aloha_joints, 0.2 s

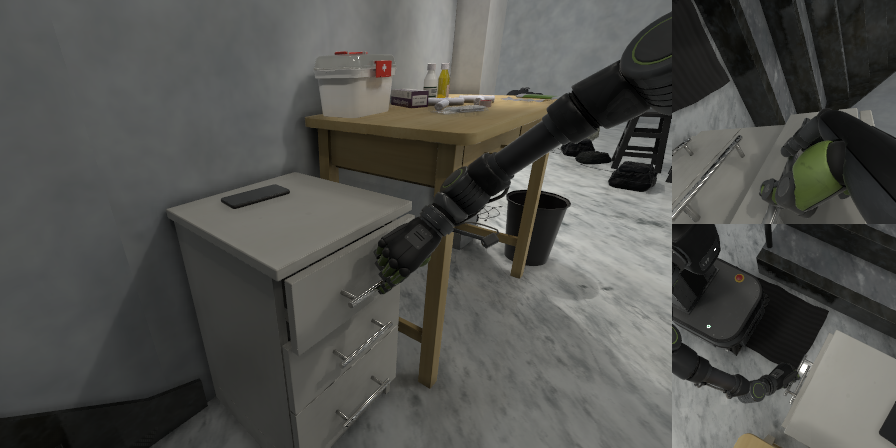R joints 125 46 12 87 20 -35 -151, 535 -212 501, 49 0 -87, -1 100 0, 22, tips 19 25 113, 18 77 113, 7 50 65, -12 46 59, -26 44 54. Torso joints 421. Camera 217 262 876, 64 -66 -41, -73 -69 -3
[2.177, 0.804, 0.206, 1.517, 0.344, -0.605, -2.629, 0.26, 0.019, 0.025, 0.113, 0.018, 0.077, 0.113, 0.007, 0.050, 0.065, -0.012, 0.046, 0.059, -0.026, 0.044, 0.054, 0.421]

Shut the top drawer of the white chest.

[2.117, 0.776, 0.253, 1.435, 0.356, -0.627, -2.624, 0.31, 0.016, 0.022, 0.113, 0.017, 0.078, 0.113, 0.007, 0.049, 0.067, -0.012, 0.046, 0.061, -0.026, 0.044, 0.055, 0.421]
